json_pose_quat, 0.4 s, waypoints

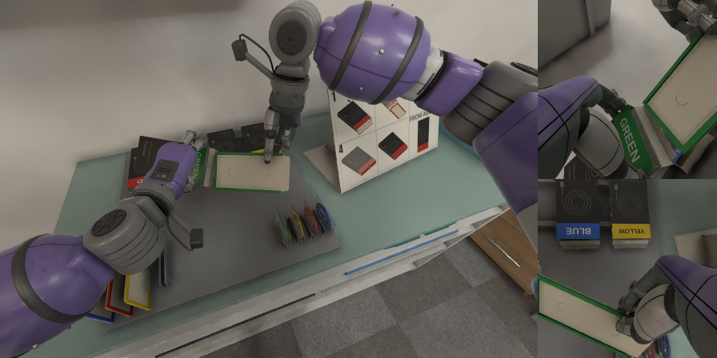R 477 -133 175, -49 42 -76, 63 -43 -64, 0, tips 16 41 123, 24 52 125, 7 51 125, -10 44 56. L 532 20 148, 67 -17 -73, -62 41 -67, 84, tips 16 2 125, 24 -97 126, 6 -97 125, -10 -43 56. Base. Head -19 49. Camera 166 -25 488, 62 -21 -76, -32 -95 0
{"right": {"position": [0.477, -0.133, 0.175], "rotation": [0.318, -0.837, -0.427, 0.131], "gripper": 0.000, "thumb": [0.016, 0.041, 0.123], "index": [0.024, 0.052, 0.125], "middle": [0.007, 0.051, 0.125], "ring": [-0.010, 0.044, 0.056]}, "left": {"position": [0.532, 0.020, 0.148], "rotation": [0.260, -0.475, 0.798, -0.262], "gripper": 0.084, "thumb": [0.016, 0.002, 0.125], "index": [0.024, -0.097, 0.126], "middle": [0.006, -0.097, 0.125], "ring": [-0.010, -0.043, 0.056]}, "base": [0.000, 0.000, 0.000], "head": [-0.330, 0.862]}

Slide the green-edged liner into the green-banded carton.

{"right": {"position": [0.489, -0.118, 0.175], "rotation": [0.330, -0.825, -0.442, 0.120], "thumb": [0.017, 0.058, 0.117], "index": [0.022, 0.044, 0.121], "middle": [0.005, 0.041, 0.120], "ring": [-0.010, 0.042, 0.057]}, "left": {"gripper": 0.069, "thumb": [0.015, -0.005, 0.126], "index": [0.024, -0.093, 0.127], "middle": [0.006, -0.095, 0.125], "ring": [-0.010, -0.042, 0.056]}, "base": [0.001, 0.000, -0.001], "head": [-0.330, 0.852]}
